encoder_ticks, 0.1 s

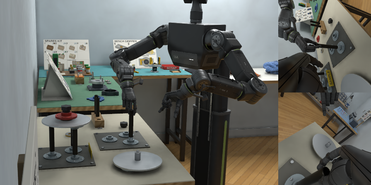R joints 62 21 -81 89 62 -51 3, 506 60 156, 0 1 -100, 43 90 1, 2, tips 5 29 105, 23 49 105, 5 38 58, -8 35 52, -18 34 47. L joints 3 48 0 111 80 -67 -87, 481 285 201, 57 0 -82, 0 100 0, 61, tips 13 11 103, 13 -89 104, 5 -37 63, -8 -34 56, -18 -33 50. Torso joints 829. Base. Camera 1575 1510 649, -59 -78 -21, -80 60 2
2752,2284,1130,3065,2754,1468,2078,2,5,29,105,23,49,105,5,38,58,-8,35,52,-18,34,47,2080,2600,2049,3317,2961,1290,1053,61,13,11,103,13,-89,104,5,-37,63,-8,-34,56,-18,-33,50,829,0,0,2048

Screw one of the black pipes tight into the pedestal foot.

2752,2283,1130,3064,2753,1467,2078,0,15,37,103,19,43,103,5,38,58,-8,35,51,-18,34,47,2081,2600,2048,3316,2961,1290,1053,61,13,10,103,13,-89,104,5,-37,63,-9,-34,56,-18,-32,51,829,0,0,2048
